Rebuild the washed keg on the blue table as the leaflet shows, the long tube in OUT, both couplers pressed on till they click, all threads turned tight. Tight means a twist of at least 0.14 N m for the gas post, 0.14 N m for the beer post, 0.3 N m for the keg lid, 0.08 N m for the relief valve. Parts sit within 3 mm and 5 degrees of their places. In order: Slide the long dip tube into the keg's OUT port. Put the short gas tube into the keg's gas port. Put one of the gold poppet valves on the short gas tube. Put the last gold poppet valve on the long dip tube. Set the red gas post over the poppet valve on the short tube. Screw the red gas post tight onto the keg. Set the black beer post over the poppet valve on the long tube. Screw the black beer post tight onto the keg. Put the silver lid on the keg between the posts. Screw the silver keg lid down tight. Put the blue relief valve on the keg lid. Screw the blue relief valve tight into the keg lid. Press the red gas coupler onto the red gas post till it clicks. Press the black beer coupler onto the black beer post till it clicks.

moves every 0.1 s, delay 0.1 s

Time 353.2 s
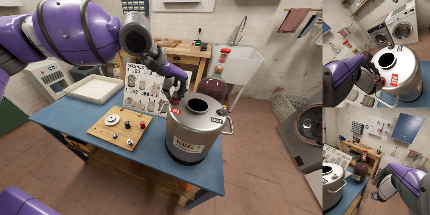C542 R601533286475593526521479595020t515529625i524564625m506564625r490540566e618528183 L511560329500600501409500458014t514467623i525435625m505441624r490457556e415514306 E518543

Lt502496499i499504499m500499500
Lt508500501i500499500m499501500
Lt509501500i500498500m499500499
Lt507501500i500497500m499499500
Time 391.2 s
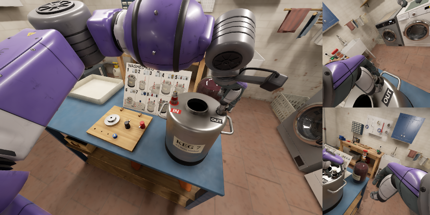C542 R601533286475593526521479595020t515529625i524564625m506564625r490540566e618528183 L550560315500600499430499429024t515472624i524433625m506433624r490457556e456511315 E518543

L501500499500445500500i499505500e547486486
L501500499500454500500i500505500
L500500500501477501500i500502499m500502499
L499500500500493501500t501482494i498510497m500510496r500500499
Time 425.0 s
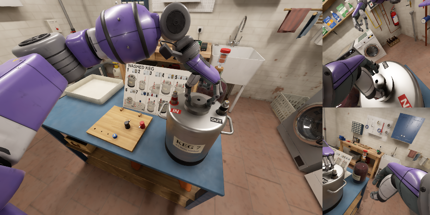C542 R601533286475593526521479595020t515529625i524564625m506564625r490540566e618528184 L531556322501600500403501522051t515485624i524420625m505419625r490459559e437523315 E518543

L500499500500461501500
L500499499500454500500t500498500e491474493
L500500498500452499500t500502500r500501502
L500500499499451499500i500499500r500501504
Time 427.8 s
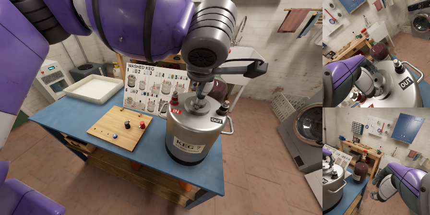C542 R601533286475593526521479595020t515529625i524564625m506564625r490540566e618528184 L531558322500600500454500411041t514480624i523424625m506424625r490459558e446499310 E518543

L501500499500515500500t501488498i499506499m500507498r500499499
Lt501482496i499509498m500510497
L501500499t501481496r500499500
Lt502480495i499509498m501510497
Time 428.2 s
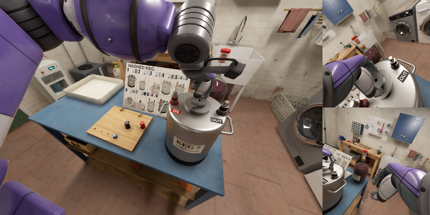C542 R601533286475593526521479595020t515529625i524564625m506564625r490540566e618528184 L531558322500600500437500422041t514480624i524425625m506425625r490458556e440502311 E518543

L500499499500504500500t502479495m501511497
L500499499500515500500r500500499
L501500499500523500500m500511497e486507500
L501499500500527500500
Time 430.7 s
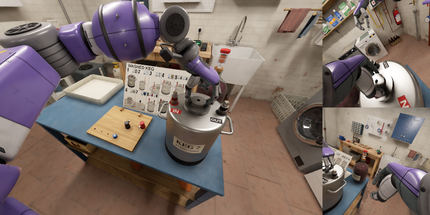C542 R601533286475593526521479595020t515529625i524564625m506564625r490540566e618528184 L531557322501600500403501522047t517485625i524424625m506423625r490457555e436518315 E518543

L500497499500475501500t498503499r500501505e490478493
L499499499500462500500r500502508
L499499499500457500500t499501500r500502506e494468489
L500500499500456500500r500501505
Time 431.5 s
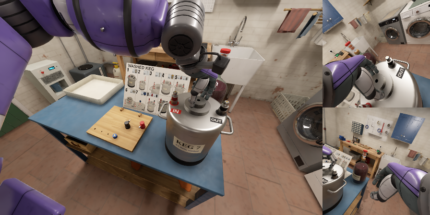C542 R601533286475593526521479595020t515529625i524564625m506564625r490540566e618528184 L531556321500600500431499428054t515488624i524420625m506419625r490460565e438499309 E518543

L501500500500445500500e550481492
L501500500500444500500
L501500499500445501500e552492489
L501501499499444501500
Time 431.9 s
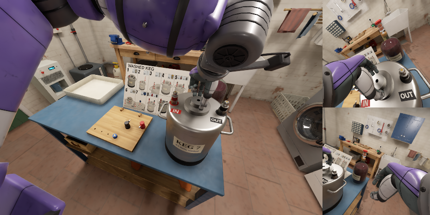C542 R601533286475593526521479595020t515529625i524564625m506564625r490540566e617528184 L531556322501600500505500400053t515487624i524420625m506419625r490460566e458491306 E518543

L501501499499448501500t500497500i500503500m500503500
L500503499499467501500t500495500i500505500m500505500
L500505499t500495500e510502498
L499504499t500496500i500499500m501500500
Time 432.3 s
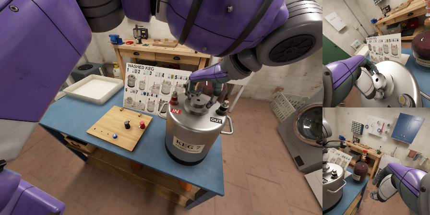C542 R601533286475593526521479595020t515529625i524564625m506564625r490540566e617528184 L531556322500600500568500427049t515485624i524421625m506421625r490460566e475493303 E518543

L500502498t500496500
Li499502500m500502499
L501501499500502500500t501483497i499511499m499511498r500500499
L500501500500511499500t503466489i498521496m499520494r500500497
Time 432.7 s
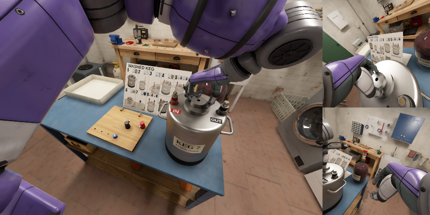C542 R601534286475593526521479595020t515529625i524564625m506564625r490540566e618528184 L531558321500600500568500427044t515480624i524420625m506422625r490460566e476493303 E518543

L500500499500522499500t505455480i498527493m499525491
L500500499500527500500t504459482i498524494m500522492r500500497
L500500500500528500500t503461484r500500497e478496503
L500499500500528500500t502467488i497521496m500520494
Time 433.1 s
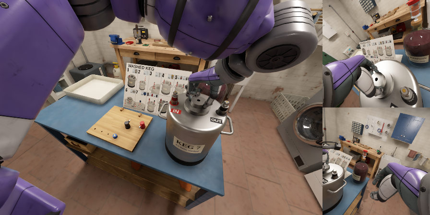C542 R601534286475593526521479595020t515529625i524564625m506564625r490540566e618528184 L531558321500600500547500412039t516477624i525423625m505424625r490460562e470492304 E518543

L501499500500526500500t501473491i498517497m500516495r500499497
L501500500500516500500t500480495i498513498m501513497r500499497
Lt499486497i499510499m501510498
Lt499490498i499507499m501507498r500499497
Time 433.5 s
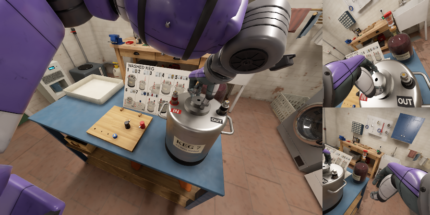C542 R601533286475593526521479595020t515529625i524564625m506564625r490540566e618528184 L531557321500600501514501401040t516478624i524423625m505424625r490459559e462491306 E518543

Lt499492499i499506500m501506499
L501500499500502500500t500490498i499507499m501507498
L501500499499513500500t501484497i499510499m500510498r500499500
L501500499499525499500t501481495i498511498m500512497
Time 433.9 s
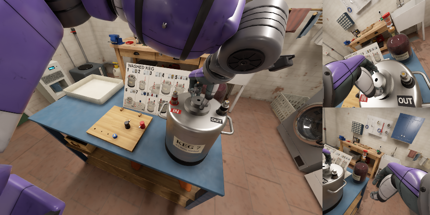C542 R601533286475593526521479595020t515529625i524564625m506564625r490540566e618528184 L531557322500600501509501400041t514479624i524423626m506424625r490458556e459492306 E518543

L500500499500531499500t502479495i498512498e470506505
L500500499500531500500t502480495
L501500499500532500500t500480495
L501500499500532500500t497481495i499511498e471512504
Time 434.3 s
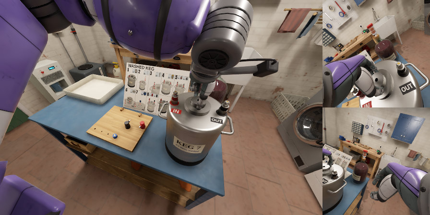C542 R601533286475593526521479595020t515529625i524564625m506564625r490540566e618528184 L531558322500600500465500406040t518479624i523424626m505425625r490457556e446496309 E518543

L501499499500533500500
L501499499500530499500t493482495i500510498m502510497
L501499499500519499500t491482495m502510497
L501499499t488482495
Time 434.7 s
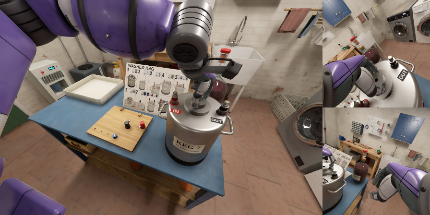C542 R601533286475593526521479595020t515529625i524564625m506564625r490540566e618528183 L531558322500600501431500428039t522479624i523425625m505425625r490457556e438500309 E518543

L501500499499503500500
Lt487481495i500508499
hold
L501499499500503500500t487481495m502511497
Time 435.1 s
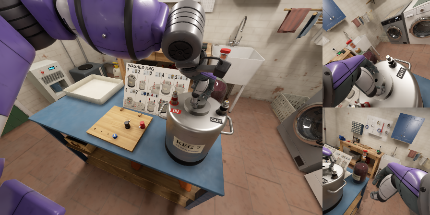C542 R601533286475593526521479595020t515529625i524564625m506564625r490540566e618528184 L531558322500600500427500432040t521479624i523425625m505425625r490457556e437501310 E518543

L501500499500515500500e493504500
L500500500500525500500
L500499500500520500500t487482495i500507499m503511497
hold
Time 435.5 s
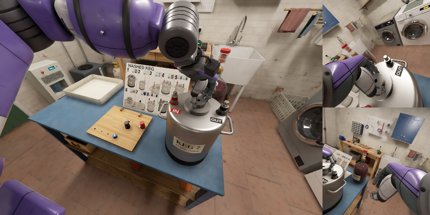C542 R601533286475593526521479595020t515529625i524564625m506564625r490540566e617528184 L531557321500600500414500449038t520478624i524427625m506424625r490457556e434504310 E518543

Lt489486497i500501500m500509498
Lt491490497i500498500m500507498
L498500505t492494499i500496501m499505499r500500499
Lt493496499i500496500m499504499
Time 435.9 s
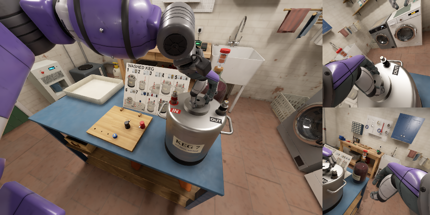C542 R601533286475593527521478595020t515529625i524564625m506564625r490540566e617528184 L531557321500600500412500452037t519479624i524429625m507424625r490457556e434504310 E518543

Lt495497499i499500500m500503499r500500501
Lt498498500i500502500m500501500r500500501
Lt499500500i500502500m501500500
Lt499500500i501500500m500499500
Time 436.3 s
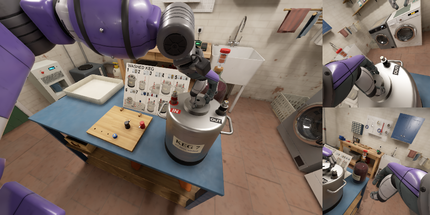C542 R601533286475593526521478595020t515529625i524564625m506564625r490540566e617528184 L531557321501600500412500453040t520480624i524427625m507424625r490457556e434504310 E518543

Lt498501500i500498500m500498500
Lt497502500i500497500m500497500
Lt497506500i500493500m500494500r500501501
Lt495509500i499490500m499493500r500502504
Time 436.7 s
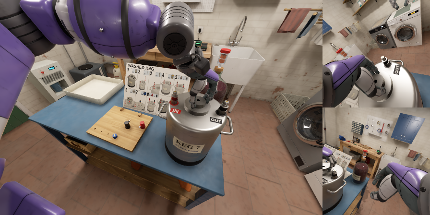C542 R601533286475593526521479595020t515529625i524564625m506564625r490540566e618528184 L531557321500600500412500453044t521483625i524425625m507422626r490457556e434504310 E518543

Lm499496500r500501505
Lt497503500i500497500r500501506
Lr500501505
Li500501500r500501504
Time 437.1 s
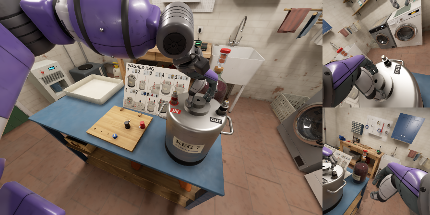C542 R601533286475593526521479595020t515529625i524564625m506564625r490540566e618528184 L531557322500600500412500452060t516490625i524416625m506416626r490459563e434504310 E518543

hold
hold
L499497500
L499495500500497500500
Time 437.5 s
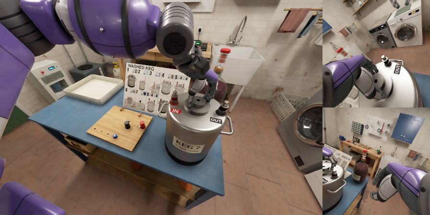C542 R601533286475593526521479595020t515529625i524564625m506564625r490540566e618528184 L531557322500600500412500452059t515490625i524417625m506416626r490460566e434504310 E518543

L499496500500480500500e507495500
L500499500500462500500e519490500
L501500500500452500500
L501500500500448500500
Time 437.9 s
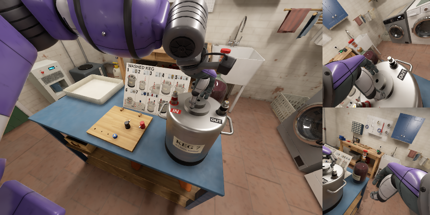C542 R601533286475593526521479595020t515529625i524564625m506564625r490540566e618528184 L531556322500600500436500423059t515490625i524417625m506416626r490460566e437502310 E518543

L501501499500460500500
L500504500
L499505500500496501500e506497499
hold
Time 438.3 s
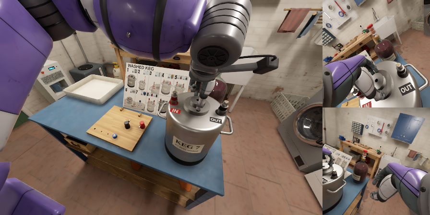C542 R601533286475593526521479595020t515529625i524564625m506564625r490540566e618528184 L531557322500600500476500403059t515490625i524417625m506416626r490460566e450497309 E518543

hold
L501500500i500501500m500501500
Lt500495500i500507500m500507500
Lt500489500i500510500m500511500
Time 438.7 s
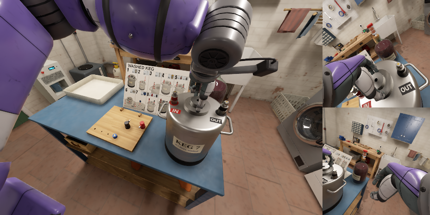C542 R601533286475593526521479595020t515529625i524564625m506564625r490540566e618528184 L531558322500600500476500403058t515490625i524417625m506417626r490460566e450496309 E518543

Lt500492499i500504500m500504499
Lt501478495i499510498m499510496r500500498
Lt503464488i498518496m499518494r500500497
Lt504458483i498523494m499522492
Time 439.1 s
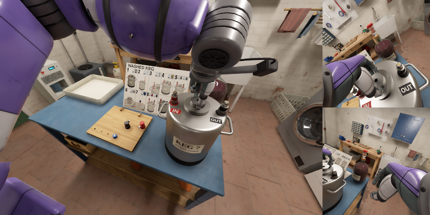C542 R601533286475593526521479595020t515529625i524564625m506564625r490540566e618528184 L531558322500600500476500403041t515478624i523424625m506423625r490460564e450496309 E518543

L499499500500509500500t504461485i498522495r500500497
L499499500500520500500t504460484i498525494m499525492r500500497
L500499500501527500500t502464487i498523495m500522494
L501499499501529499500t498470490i499520496m501517495r500499497e476511502
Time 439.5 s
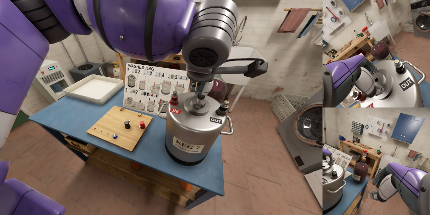C542 R601533286475593526521479595020t515529625i524564625m506564625r490540566e618528184 L530558322500600500458500409039t521478624i523423625m505425625r490459561e447498310 E518543

L501499498500521499500t492477493i500516497m502511497
Lt489484496i500510498m502508498r500499497
Lt486490498i500507499m502506499
Lt487494498i500504499m502504499r500499498
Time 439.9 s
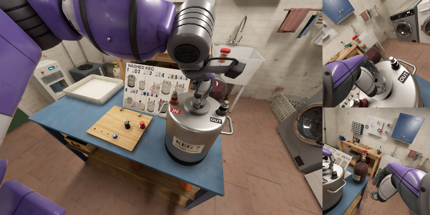C542 R601533286475593526521479595020t515529625i524564625m506564625r490540566e617528184 L531557322500600500439500421037t523478624i524426625m505426625r490458557e440501310 E518543

L499500500t490498499i500502499m502503499
Lt492498499i500501500m501503499r500499500
Lt495497500r500500501
Lt498498500i500501500m500501500
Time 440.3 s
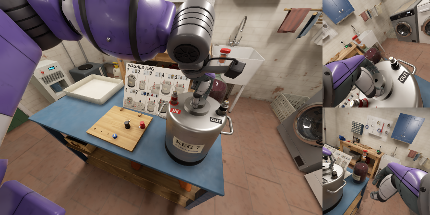C542 R601533286475593526521479595020t515529625i524564625m506564625r490540566e618528184 L531557322501600500439500421042t517481624i524425625m506424625r490457557e440501310 E518543

Lt502499500i500501500m499500500r500500499
Lt502500500i500499500m500499500r500500499
Lt501501500i500498500m500498500
Lt500502500i500498500m500498500
Lt500504500i500496500m500496500
Lt498509500i499493500m500493500r500502504
Lt497508500r500501505
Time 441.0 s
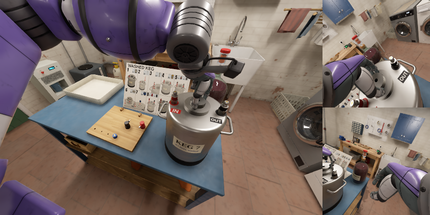C542 R601533286475593526521479595020t515529625i524564625m506564625r490540566e618528184 L531557322501600500438500421049t519484624i524421626m506420626r490458556e440502310 E518543

Lt497505500r500500506
Lm501499500r500501506
Lr500501505
Lt499498500i500501500m500501500
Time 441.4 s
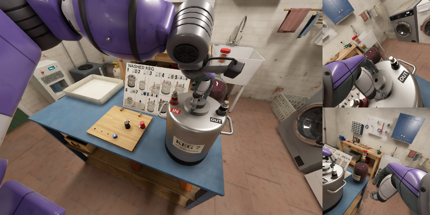C542 R601533286475593526521479595020t515529625i524564625m506564625r490540566e618528184 L531557322501600500438500421060t516491624i524416626m506415626r490459564e440502310 E518543

L500491500t499492500i500507500m500507500
L499479500t500488500i500512500m500512500
L487474502t500498500i500501500m500501500
L471476505t500494499i500502499m500503499r500500498e470494490
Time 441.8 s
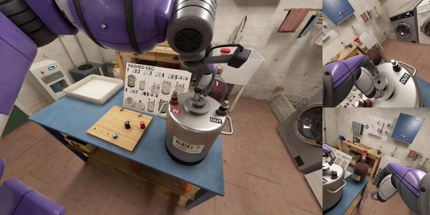C542 R601533286475593526521479595020t515529625i524564625m506564625r490540566e617528184 L528550322501600500438500421043t515482625i524425626m506424626r490460566e437499309 E518543

L458484508500501500500t500499500i500503500m500504500r500500501e458499487
L449493509t500497500m500505500r500500501
L446500510t500501500i500501500m500501500
L447501510500500501500t500495499i500502499m500502499r500500499
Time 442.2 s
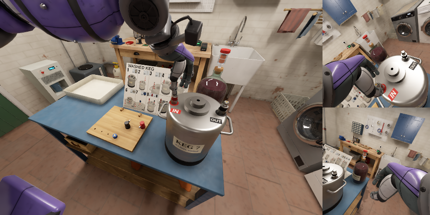C542 R601533286475593526521479595020t515529625i524564625m506564625r490540566e618528184 L508546326501600500437501422039t515480624i524427625m506426625r490460566e416503303 E518543

L448505509t500498500i500501500m500502500r500501500
L449510508t500497500i500503500m500502500r500500499e456521474
L449515507t500497500i500503500m500502500r500500497
L451519506t500501500i500500501m500500501r500499500
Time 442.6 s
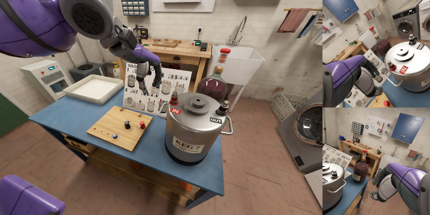C542 R601533286475593526521479595020t515529625i524564625m506564625r490540566e618528184 L488549329501600500437501422034t515477624i524429625m506428625r490460565e401510295 E518543

L454526505t500501500i500499500m500499500r500500501
L456531503m500499500r500500502
L458535502500501501500
L462537501
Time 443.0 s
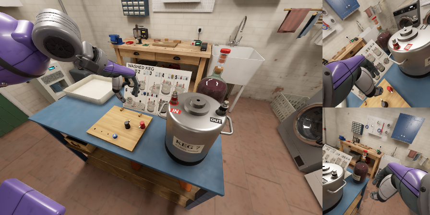C542 R601533286475593526521479595020t515529625i524564625m506564625r490540566e618528184 L465563331500600500437500422035t515478624i524429625m506428625r490460566e384526277 E518543

L464540500
L465542500500500500500
L467543499
L468544499e493514473
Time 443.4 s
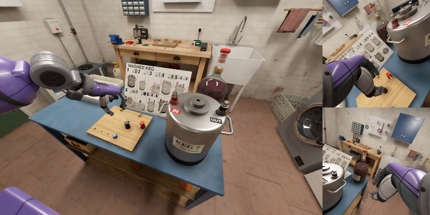C542 R601533286475593526521479595020t515529625i524564625m506564625r490540566e618528184 L452579331500600500436500423035t515478624i524428625m506428625r490460566e379533267 E518543

L472545500e495511480
L477546500e497508486
L482549499
L488549500
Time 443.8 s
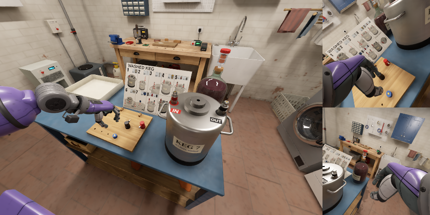C542 R601533286475593526521479595020t515529625i524564625m506564625r490540566e618528184 L440599330500600500437500423035t515478624i524428625m506428625r490460566e376537257 E518543

L494541500
L498532500
L500518500
L500507500
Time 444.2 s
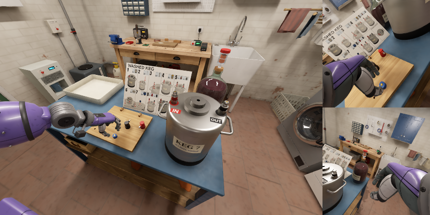C542 R601533286475593526521479595020t515529625i524564625m506564625r490540566e618528184 L438616330500600500436500423035t515478624i524428625m506428625r490460566e377537261 E518543

L500501500500500500500
hold
hold
L500505500
L500512500
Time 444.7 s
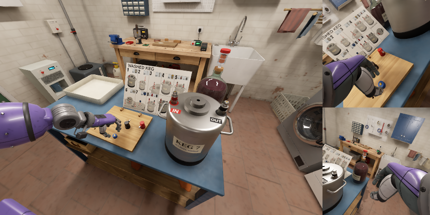C542 R601533286475593526521479595020t515529625i524564625m506564625r490540566e618528184 L438616330500600500436500423035t515478624i524428625m506428625r490460566e377537262 E518543

L500516500
L500515500
L499511500
hold
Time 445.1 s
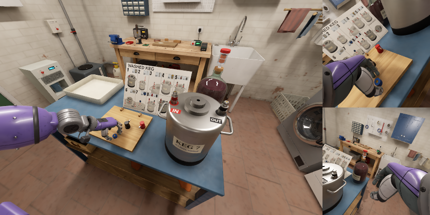C542 R601533286475593526521479595020t515529625i524564625m506564625r490540566e618528184 L438623330500600500436500423035t515478624i524428625m506428625r490460566e378536265 E518543

L500500500
Lm500501500
Lt500496500i500504500m500505500
hold
Lt500496500i500504500m500505500
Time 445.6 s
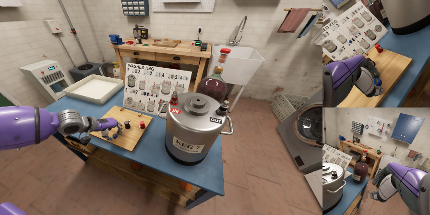C542 R601533286475593526521479595020t515529625i524564625m506564625r490540566e618528184 L438623330500600500436500423029t515475624i524431625m506432625r490460566e378536266 E518543

Lt500497500i500504500m500505500
Lt500497500i500504500m500505500
Lt500497500i500504500m500505500
Lt500497500i500504500m500505500
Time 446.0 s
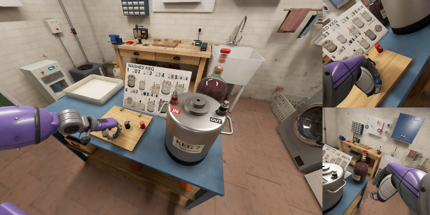C542 R601533286475593526521479595020t515529625i524564625m506564625r490540566e618528184 L438623330500600500436500423022t515472624i524435625m506437625r490460566e378536266 E518543

Lt500496500i500504500m500505500
Li500504500m500503500
Lt500501500i500505500m500500499
Li500505500
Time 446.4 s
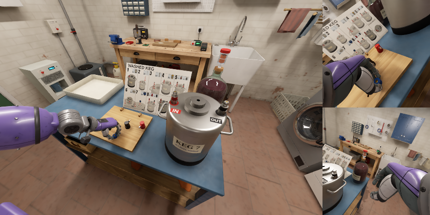C542 R601533286475593526521479595020t515529625i524564625m506564625r490540566e618528184 L438623330500600500436500423016t515471625i524440625m506439626r490460566e378536266 E518543

Lt500498500i500501500m500502499
Lt500492499i499502499m500505499r500500499
Lt500491498r500500497
L500498500i499503499
